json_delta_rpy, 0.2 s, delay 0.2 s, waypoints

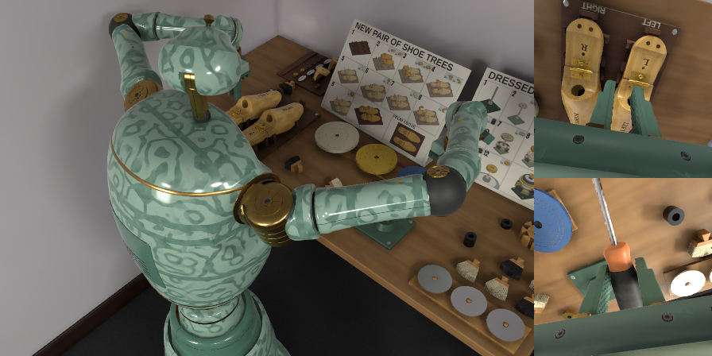R 545 -323 989, -9 0 -100, -6 -100 0, 31. L 374 321 1020, 0 0 -100, -10 99 0, 20. Base. Camera -345 -805 1982, 41 57 -71, 77 -63 -6

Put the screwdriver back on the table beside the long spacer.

{"right": {"position": {"x": 2.9, "y": -28.1, "z": -90.0}, "rotation": {"roll": 0.2, "pitch": -1.5, "yaw": 4.0}, "grip": 0.19}, "left": {"position": {"x": -0.2, "y": 0.1, "z": 0.0}}, "base": {"forward": -0.1, "left": -0.4, "turn_left": 0.0}}
